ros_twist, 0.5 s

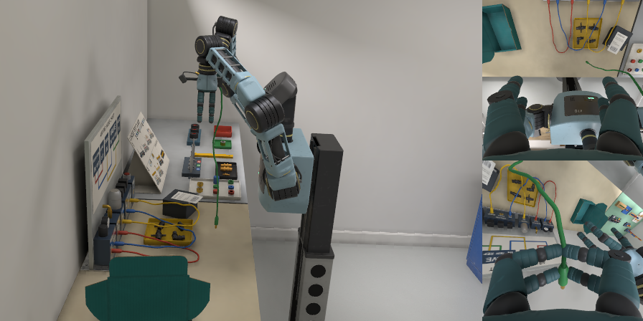R 332 -58 611, 26 49 -83, -44 83 35, 0, tips 19 -6 107, 19 5 107, -19 12 108, -19 -11 107. L 331 109 544, 0 0 -100, 0 -100 0, 112, tips 19 66 131, 19 -66 131, -19 -66 131, -19 66 131. Base. Camera 302 1826 1032, -5 -93 -35, -100 3 6

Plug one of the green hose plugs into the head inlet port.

right_twist: {linear: {x: 0.000, y: 0.000, z: 0.000}, angular: {x: 0.00, y: 0.00, z: 0.00}}
right_gripper: {position: 0.000}
right_thumb: {thumb_x: 0.000, thumb_y: 0.000, thumb_z: 0.000}
right_index: {index_x: 0.000, index_y: 0.000, index_z: 0.000}
right_middle: {middle_x: 0.000, middle_y: 0.000, middle_z: 0.000}
right_ring: {ring_x: 0.000, ring_y: 0.000, ring_z: 0.000}
left_twist: {linear: {x: 0.000, y: 0.000, z: 0.000}, angular: {x: 0.00, y: 0.00, z: 0.00}}
left_gripper: {position: 0.112}
left_thumb: {thumb_x: 0.000, thumb_y: 0.000, thumb_z: 0.000}
left_index: {index_x: 0.000, index_y: 0.000, index_z: 0.000}
left_middle: {middle_x: 0.000, middle_y: 0.000, middle_z: 0.000}
left_ring: {ring_x: 0.000, ring_y: 0.000, ring_z: 0.000}
cmd_vel: {linear: {x: 0.000, y: 0.000}, angular: {z: 0.000}}
